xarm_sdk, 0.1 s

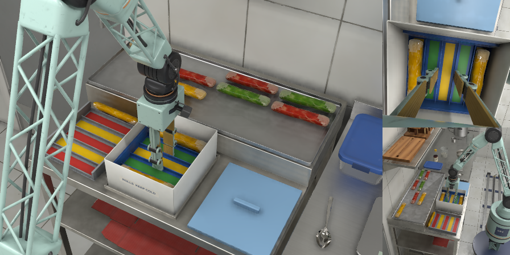R 30 -545 74, 1 0 -100, 0 100 0, 51. Base. Camera -560 349 1209, 35 -63 -69, -88 -48 0
arm.set_servo_cartesian([30.0, -545.0, 74.5, 179.9, 0.6, 180.0])
arm.set_gripper_position(244)
base.move(0.0, 0.0, 0.0)

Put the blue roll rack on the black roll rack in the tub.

arm.set_servo_cartesian([30.1, -545.3, 72.2, 179.9, 0.6, 180.0])
arm.set_gripper_position(205)
base.move(-0.1, 0.0, 0.0)
